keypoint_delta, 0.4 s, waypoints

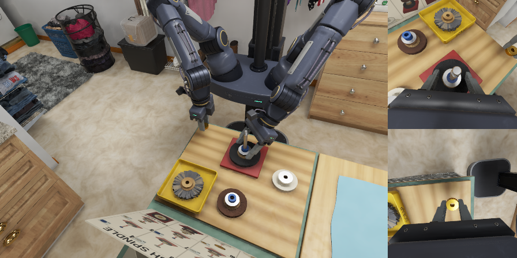R -43 683 642, 0 100 0, 44 0 90, 29. L 96 680 510, -54 82 -18, -32 0 95, 64. Base. Camera 752, -9 74 67, 99 12 0

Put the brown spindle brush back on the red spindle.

R500500500512500525488500475 L535476507500500501500500501 B500500500
